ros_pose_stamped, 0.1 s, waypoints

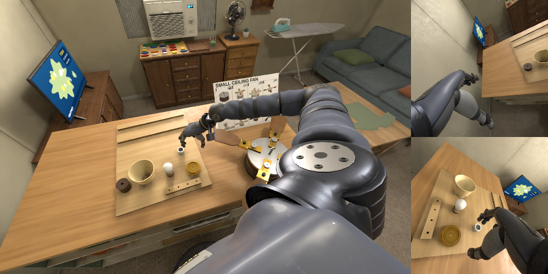R 486 -289 168, -1 0 -100, 72 69 0, 71, tips 15 4 124, 24 90 125, 6 89 125, -10 40 66, -21 39 59. L 379 331 484, 0 0 -100, -100 0 0, 96, tips 15 12 123, 21 -106 124, 4 -106 125, -13 -107 122, -28 -104 102. Base. Head -40 50. Camera 109 -50 761, 49 -41 -77, -64 -77 0
right_pose: {position: {x: 0.4859, y: -0.2891, z: 0.1675}, orientation: {x: -0.394, y: -0.919, z: 0.000, w: 0.005}}
right_gripper: {position: 0.0708}
right_thumb: {thumb_x: 0.0152, thumb_y: 0.0039, thumb_z: 0.1243}
right_index: {index_x: 0.0238, index_y: 0.0898, index_z: 0.1252}
right_middle: {middle_x: 0.0063, middle_y: 0.0895, middle_z: 0.1254}
right_ring: {ring_x: -0.0099, ring_y: 0.0400, ring_z: 0.0660}
right_little: {little_x: -0.0208, little_y: 0.0386, little_z: 0.0592}
left_pose: {position: {x: 0.3791, y: 0.3310, z: 0.4838}, orientation: {x: -0.707, y: 0.707, z: 0.001, w: 0.000}}
left_gripper: {position: 0.0960}
left_thumb: {thumb_x: 0.0150, thumb_y: 0.0120, thumb_z: 0.1231}
left_index: {index_x: 0.0211, index_y: -0.1057, index_z: 0.1242}
left_middle: {middle_x: 0.0040, middle_y: -0.1062, middle_z: 0.1253}
left_ring: {ring_x: -0.0125, ring_y: -0.1069, ring_z: 0.1215}
left_little: {little_x: -0.0281, little_y: -0.1044, little_z: 0.1022}
base: {forward: 0.0000, left: 0.0000, turn_left: 0.000}
head: {pan: -0.695, tilt: 0.880}

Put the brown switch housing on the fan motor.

right_pose: {position: {x: 0.4995, y: -0.2574, z: 0.1660}, orientation: {x: -0.406, y: -0.914, z: 0.001, w: 0.001}}
right_gripper: {position: 0.0709}
right_thumb: {thumb_x: 0.0153, thumb_y: 0.0040, thumb_z: 0.1243}
right_index: {index_x: 0.0238, index_y: 0.0900, index_z: 0.1252}
right_middle: {middle_x: 0.0062, middle_y: 0.0904, middle_z: 0.1253}
right_ring: {ring_x: -0.0100, ring_y: 0.0398, ring_z: 0.0657}
right_little: {little_x: -0.0205, little_y: 0.0386, little_z: 0.0592}
left_pose: {position: {x: 0.3783, y: 0.3309, z: 0.4835}, orientation: {x: -0.707, y: 0.707, z: 0.000, w: 0.000}}
base: {forward: 0.0000, left: 0.0000, turn_left: -0.001}
head: {pan: -0.681, tilt: 0.873}
